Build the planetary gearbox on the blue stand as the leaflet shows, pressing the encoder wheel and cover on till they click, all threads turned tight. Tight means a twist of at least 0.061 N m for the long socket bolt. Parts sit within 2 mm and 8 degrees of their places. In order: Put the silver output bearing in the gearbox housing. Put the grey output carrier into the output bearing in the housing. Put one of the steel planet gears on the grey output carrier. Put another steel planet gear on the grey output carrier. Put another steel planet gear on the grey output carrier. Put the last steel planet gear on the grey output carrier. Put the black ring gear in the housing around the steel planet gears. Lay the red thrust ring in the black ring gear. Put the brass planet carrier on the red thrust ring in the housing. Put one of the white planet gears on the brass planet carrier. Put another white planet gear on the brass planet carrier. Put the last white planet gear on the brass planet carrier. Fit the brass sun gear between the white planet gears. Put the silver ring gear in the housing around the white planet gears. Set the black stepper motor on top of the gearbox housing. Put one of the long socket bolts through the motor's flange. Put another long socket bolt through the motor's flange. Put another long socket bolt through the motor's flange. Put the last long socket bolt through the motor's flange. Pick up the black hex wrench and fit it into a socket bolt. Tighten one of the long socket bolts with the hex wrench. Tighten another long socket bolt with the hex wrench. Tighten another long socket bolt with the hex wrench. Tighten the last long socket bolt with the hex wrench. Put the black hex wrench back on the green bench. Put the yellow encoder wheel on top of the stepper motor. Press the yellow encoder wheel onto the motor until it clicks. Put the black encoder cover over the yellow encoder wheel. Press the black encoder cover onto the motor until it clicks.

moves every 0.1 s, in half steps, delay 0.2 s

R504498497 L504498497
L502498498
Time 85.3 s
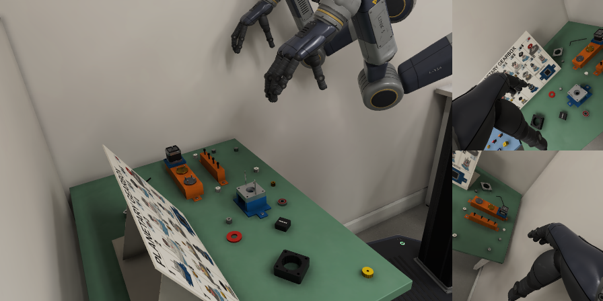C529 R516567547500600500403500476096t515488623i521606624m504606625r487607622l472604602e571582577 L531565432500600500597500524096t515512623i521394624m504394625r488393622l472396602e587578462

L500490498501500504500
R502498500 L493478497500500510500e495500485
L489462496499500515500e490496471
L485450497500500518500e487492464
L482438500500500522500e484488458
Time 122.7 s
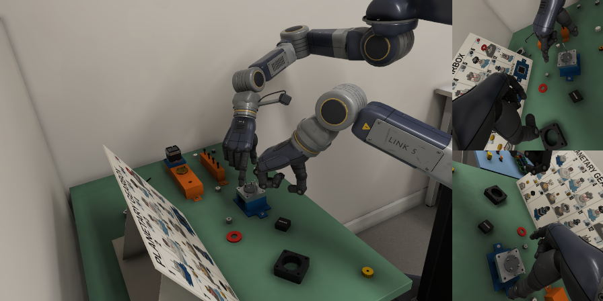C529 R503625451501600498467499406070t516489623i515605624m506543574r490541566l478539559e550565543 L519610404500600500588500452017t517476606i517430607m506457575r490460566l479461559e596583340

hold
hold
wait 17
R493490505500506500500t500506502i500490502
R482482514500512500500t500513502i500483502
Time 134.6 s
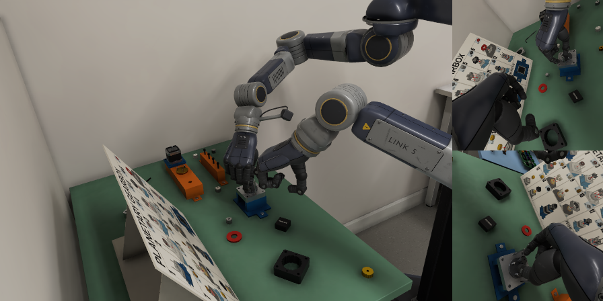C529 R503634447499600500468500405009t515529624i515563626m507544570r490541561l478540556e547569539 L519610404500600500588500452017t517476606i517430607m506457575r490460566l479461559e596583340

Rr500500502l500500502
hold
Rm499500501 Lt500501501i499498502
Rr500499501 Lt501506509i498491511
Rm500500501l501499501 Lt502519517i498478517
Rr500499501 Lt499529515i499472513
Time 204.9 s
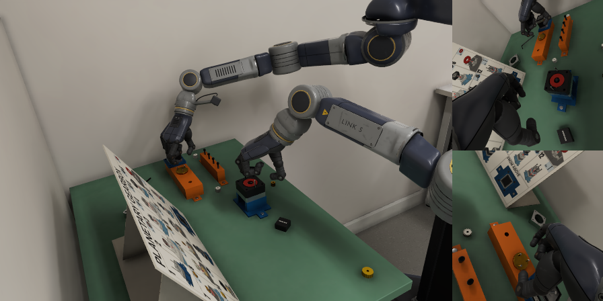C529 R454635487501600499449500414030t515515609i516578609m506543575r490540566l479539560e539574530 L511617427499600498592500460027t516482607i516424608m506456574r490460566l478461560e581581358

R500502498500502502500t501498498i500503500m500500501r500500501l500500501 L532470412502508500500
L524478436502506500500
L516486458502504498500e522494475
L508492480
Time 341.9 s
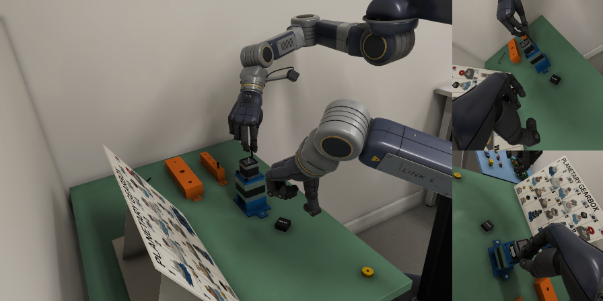C529 R507612459496600498468497405000t515540624i524552626m506555625r490541564l478540557e558558550 L525610392500600500553500415027t516482607i516424608m506456574r490460566l478461560e601583336

R502504502
hold
R504500499
hold
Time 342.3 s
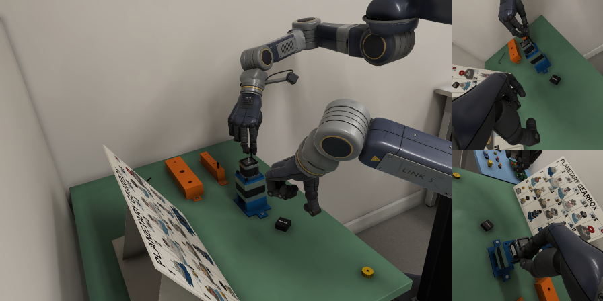C529 R507613460496600496467495406000t515540624i524552626m506555625r490541564l478540557e560561551 L525610392500600500553500415027t516482607i516424608m506456574r490460566l478461560e601583336

R502502500
R502502500
R502502500
hold
hold
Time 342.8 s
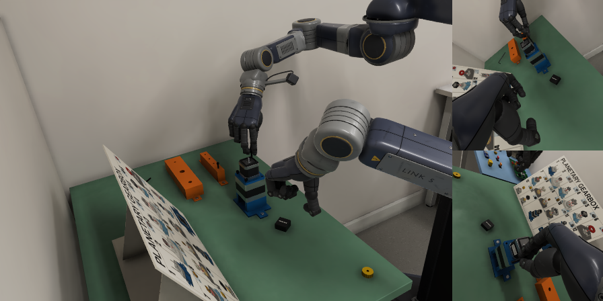C529 R507614460496600496468495406000t515540624i524552626m506555625r490541564l478540557e560561551 L525610392500600500553500415027t516482607i516424608m506456574r490460566l478461560e601583336

hold
R504500499
R504502499
R504502499
hold
R502500500
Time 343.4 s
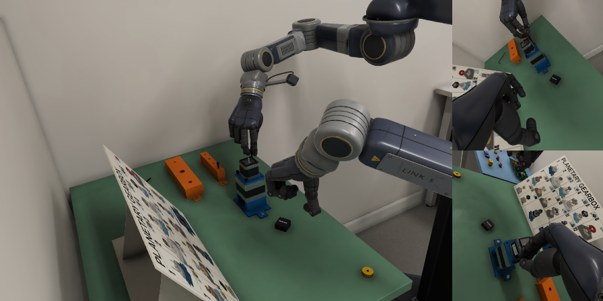C529 R507615460496600496468495406000t515540624i524552626m506555625r490541564l478540557e560562551 L525610392500600500553500415027t516482607i516424608m506456574r490460566l478461560e601583336

hold
R502502500e495498497
R502502500e495498497
R502502500e498502498
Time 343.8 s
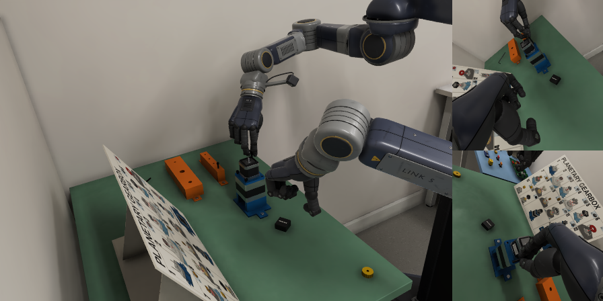C529 R507615460496600496467495406000t515540624i524552626m506555625r490541564l478540557e560562551 L525610392500600500553500415027t516482607i516424608m506456574r490460566l478461560e601583336

Re498502498
R504502499
hold
hold
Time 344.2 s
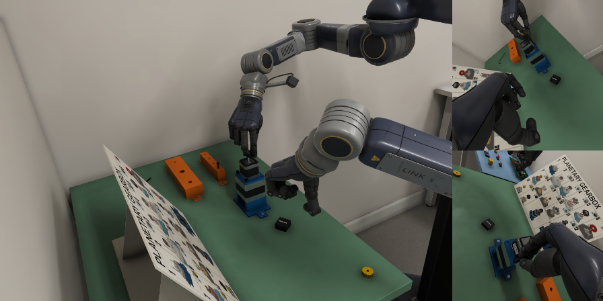C529 R507616460496600496467495406000t515540624i524552626m506555625r490541564l478540557e560562551 L525610392500600500552500415027t516482607i516424608m506456574r490460566l478461560e601583336

hold
Rt500501500i500499500m500499500
R502496500t500499500i500499500m500499500
Rt500499500i500501500m500502500
Rt500497500i500503500m500503500
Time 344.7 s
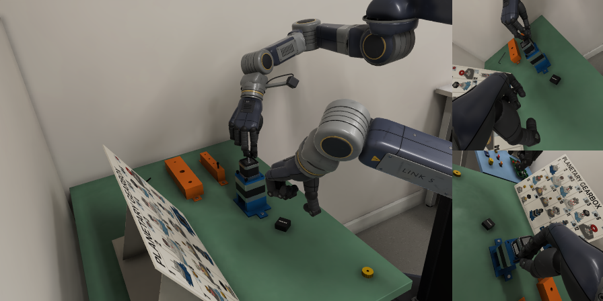C529 R507616460496600496467495406000t515540624i524552626m506555626r490541564l478540557e560562551 L525610392500600500553500415027t516482607i516424608m506456574r490460566l478461560e601583336

Rt500497500i501508501m500505500
Rt500494500i501510500m500507500l500500501
Ri500507499m500507500r500500501
Ri500507499m500507500
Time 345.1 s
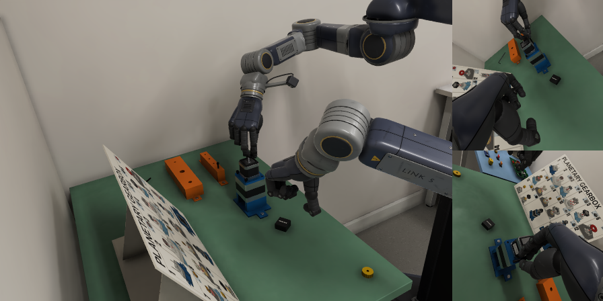C529 R507616460496600496467495406004t515537625i525555626m506558625r490541564l478540557e560562551 L525610392500600500553500415027t516482607i516424608m506456574r490460566l478461560e601583336

R502500498i499506500r500500501l500500501
hold
Ri499505501
R499496496l501499501
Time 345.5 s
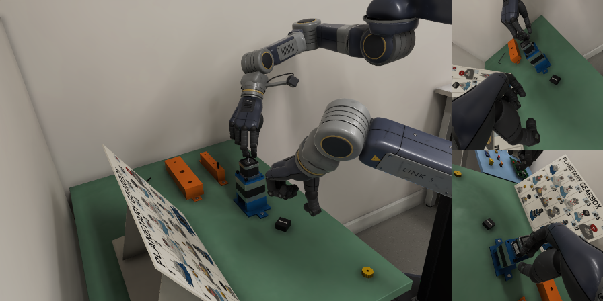C529 R507616461496600496468495406014t515533625i524560624m506563624r490541565l478540559e560562551 L525610392500600500552500415027t516482607i516424608m506456574r490460566l478461560e601583336

R499492496i499505502m501504502
R499488496
R501482496i500504502m501503502r500500501
R502476498m500499500
R504480499i501499500m500495499e500488502
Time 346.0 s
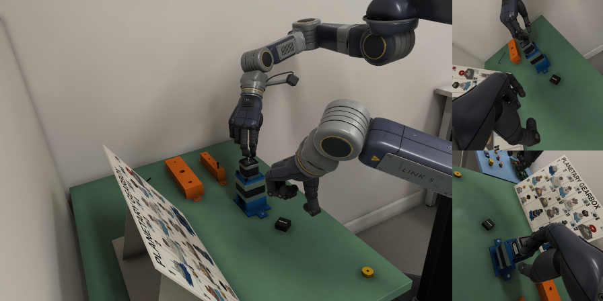C529 R507614460496600496468495406016t515533625i523562625m507566626r490541565l479539560e560561551 L525610392500600500552500415027t516482607i516424608m506456574r490460566l478461560e601583336

R504488499498498500500i501497499e498492498
hold
R502498500500500500500
Ri500499500
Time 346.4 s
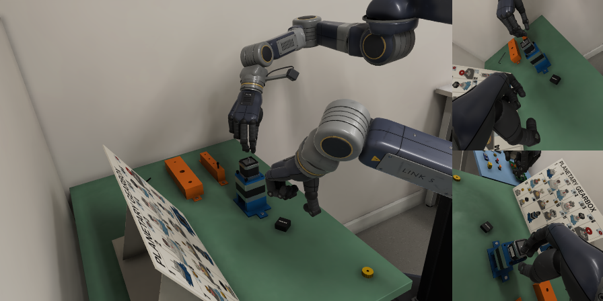C529 R507611460496600496468495405015t515533625i524563626m507563625r490541566l479539560e560559551 L525610392500600500553500415027t516482607i516424608m506456574r490460566l478461560e601583336

hold
R497500505500498500500t500498500i500501500m500501500
R487500515500494500500i500502500
R473504530502486500500
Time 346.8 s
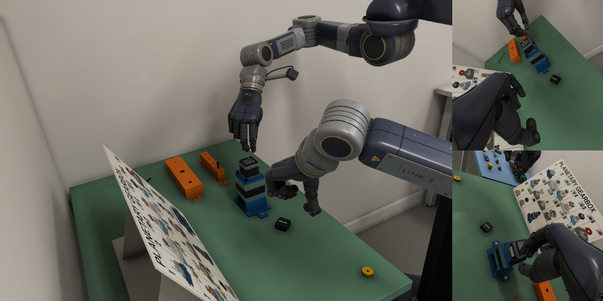C529 R507611460496600496468495405014t515532625i524561625m507562625r490541566l479539560e560559551 L525610392500600500553500415027t516482607i516424608m506456574r490460566l478461560e601584336

R458510545504478499500
R447518553502474500500e478526484
R444528556502472498500e471526477
R446536556504470499500e464526470
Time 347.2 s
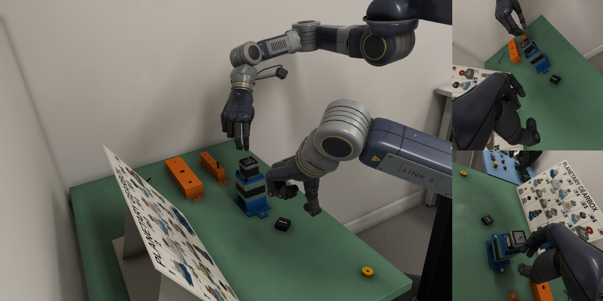C529 R501612466496600497478496403017t515531625i524563625m507563625r490541566l479539560e559564550 L525610392500600500553500415027t516482607i516424608m506456574r490460566l478461560e601584336

R451542552506468499500e459520465
R456544547504468499500e453514460
R458546543504470499500
R466542535504476499500
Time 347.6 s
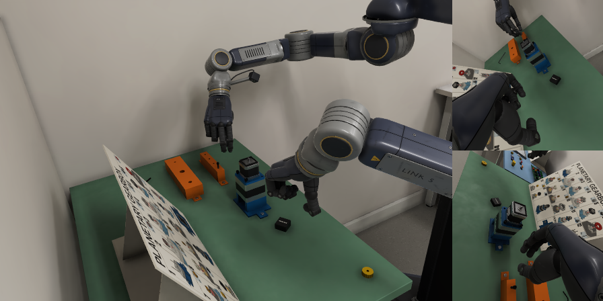C529 R489620479499600498500498400017t515531625i524563625m507563625r490541566l479539560e552569544 L525610392500600500553500415027t516482607i516424608m506456574r490460566l478461560e601583336

R478530523504484501500
R488514513502492502500
hold
hold
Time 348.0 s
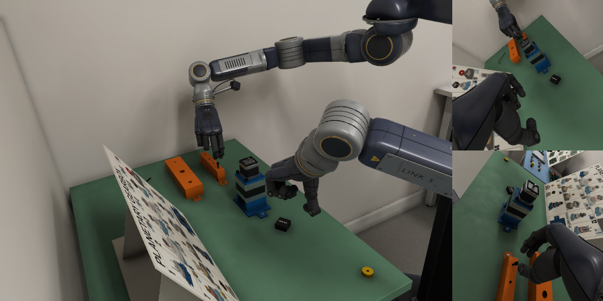C529 R481629486500600500518500402017t515531625i524563625m507563625r490541566l479539560e544572537 L525610392500600500553500415027t516482607i516424608m506456574r490460566l478461560e602583336

hold
R502500500
R504504499
R506512499500498500500
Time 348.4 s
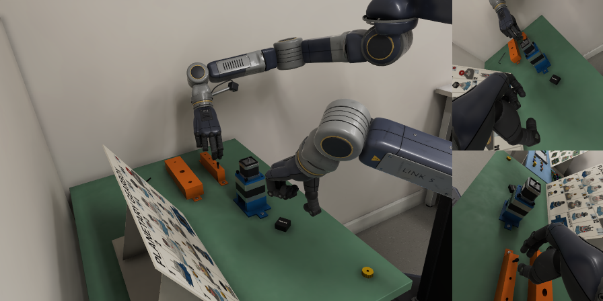C529 R480630487500600500519500402017t515531625i524563625m507563625r490541566l479539560e544572536 L525610392500600500553500415027t516482607i516424608m506456574r490460566l478461560e602583336

R506520501
R506522499
R504520499
R504518499
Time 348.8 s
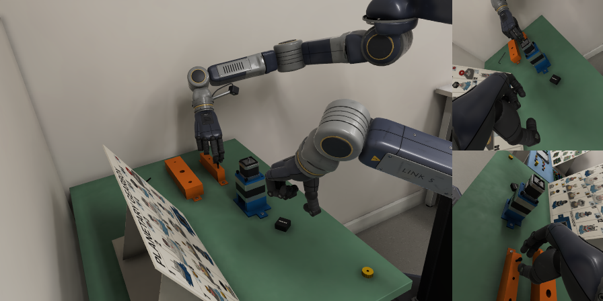C529 R481633487500600500520500402017t515531625i524563625m507563625r490541566l479539560e544574535 L525610392500600500553500415027t516482607i516424608m506456574r490460566l478461560e602583336

R504514499
hold
hold
hold
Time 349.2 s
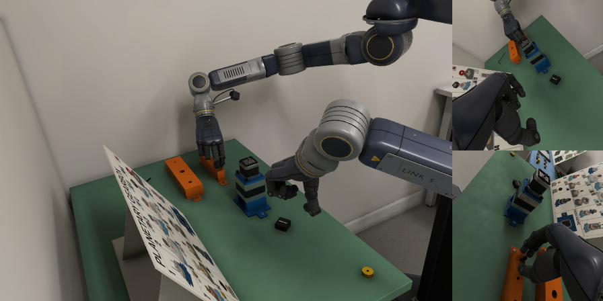C529 R481637487500600500520500402017t515531625i524563625m507563625r490541566l479539560e544576535 L525610392500600500553500415027t516482607i516424608m506456574r490460566l478461560e602583336

Rt500506500i500495500m500495500
hold
Rt500506500i500495500m500495500
Rt500505500i500495500m499495500
Rt500505500i500495500m500495500
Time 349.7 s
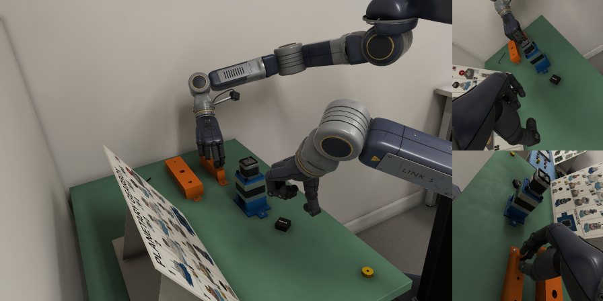C529 R481637487500600500520500402008t515535625i524559625m507559625r490541566l479539560e544576535 L525610392500600500553500415027t516482607i516424608m506456574r490460566l478461560e602583336

Rt500505500i500494500m500495500
Rt500503500i500497500m500499500
R502498500t500503499i499499499m500500499r500500499l500500499
Ri499500499r500500498l500500498
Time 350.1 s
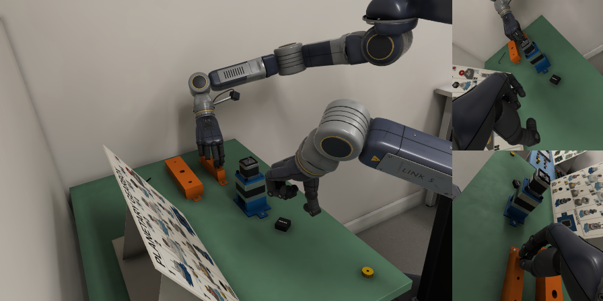C529 R481637487500600500520500402000t515539625i524554626m507554626r490541566l479539560e544576535 L525610392500600500553500415027t516482607i516424608m506456574r490460566l478461560e602583336

Rm500499499
Rr500500498
R504490499
R504476499e496482503
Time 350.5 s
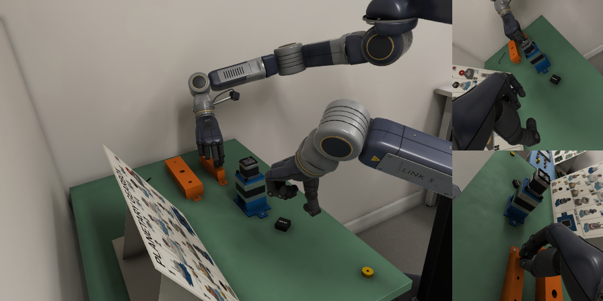C529 R481637487500600500520500402000t515540625i524555626m507555625r491541564l479539558e544576535 L525610392500600500553500415027t516482607i516424608m506456574r490460566l478461560e602583336

R502462500
R502454500
R504454497
R504460499
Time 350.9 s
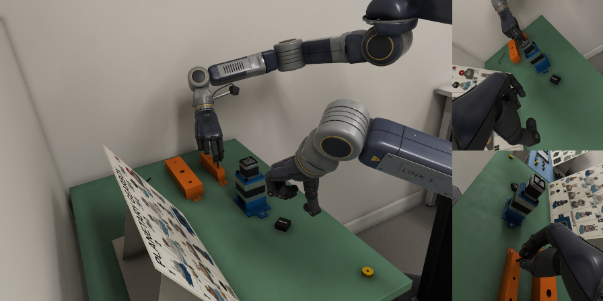C529 R481631487500600500520500402000t515540625i524555626m507555625r491541564l479539558e544573536 L525610392500600500553500415027t516482607i516424608m506456574r490460566l478461560e602583336

R504472499
hold
hold
hold
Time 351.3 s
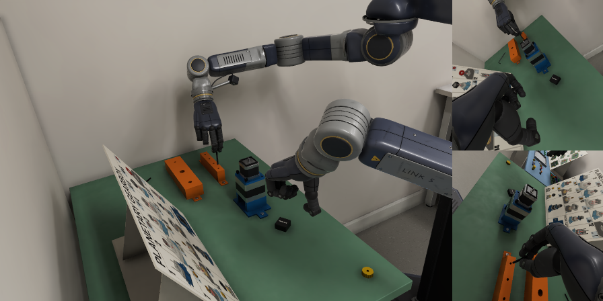C529 R481624487500600500520500402000t515540625i524555626m507555625r491541564l479539558e544570537 L525610392500600500553500415027t516482607i516424608m506456574r490460566l478461560e601583336

R514494489
R528488478
R550480464e518490521
R566474450e523486526
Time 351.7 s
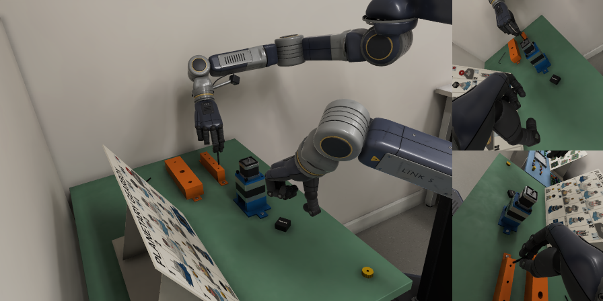C529 R483624485500600500520500402000t515540625i524555626m507555625r491541564l479539558e545570537 L525610392500600500553500415027t516482607i516424608m506456574r490460566l478461560e601583336

R576468442500500498500e523486524
R577462438
R575456434
R570454433e500480502
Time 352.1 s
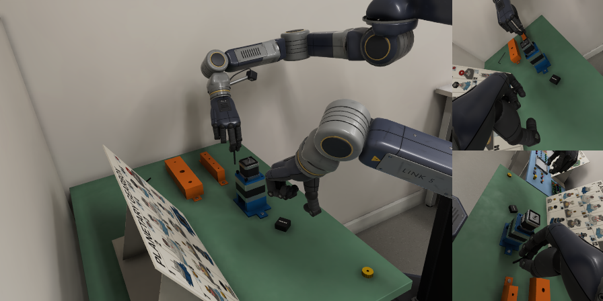C529 R497618475500600500520500402000t515540625i524555626m507555625r491541564l479539558e550567543 L525610392500600500553500415027t516482607i516424608m506456574r490460566l478461560e601584336

R561458427500502498500e491476496
R550466423e473480479
R527486429498500498500e468494472
R505506444e467504468
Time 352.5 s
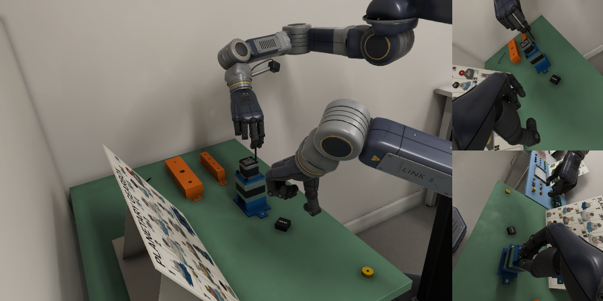C529 R510609459501600500519500402000t515540625i524555626m507555625r491541564l479539558e551563544 L525610392500600500552500415027t516482607i516424608m506456574r490460566l478461560e601583336

R498518468e477508476
R499520486500500498500
hold
R502502500
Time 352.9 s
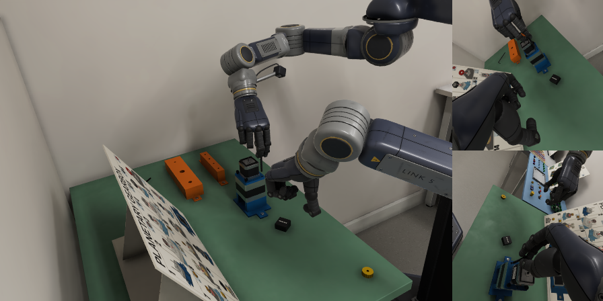C529 R512611449502600500519499402000t515540625i524555626m507555625r491541564l479539558e545563539 L525610391500600500553500415027t516482607i516424608m506456574r490460566l478461560e601583336

hold
hold
R506502499503500506500
R507504496506500509500
R509504494506500511500
